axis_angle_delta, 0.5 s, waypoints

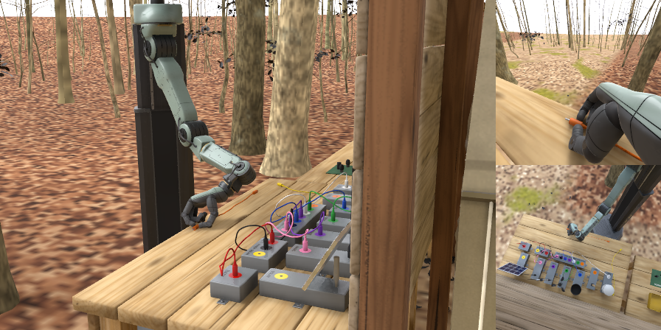R 655 86 2, 50 -29 -82, -39 -92 8, 2, tips 22 40 129, 24 69 131, 8 52 90, -13 49 79. Base. Camera 2398 -20 625, -96 16 -23, 17 99 -2

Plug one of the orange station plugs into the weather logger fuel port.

position: 0.0 0.0 2.0; gripper: 0.0; thumb: 0.1 0.6 -0.3; index: 0.1 -0.6 -0.3; middle: 0.0 0.0 -0.6; ring: 0.0 0.0 -0.4
base: 0.0 0.0 0.0
